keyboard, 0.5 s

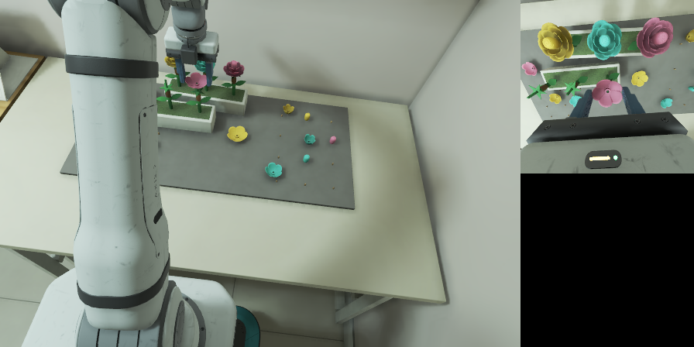R -113 561 629, 0 100 0, 100 0 -9, 55. Base. Camera 738, 7 84 54, 100 -8 0

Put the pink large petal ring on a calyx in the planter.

> f13 s1 x1
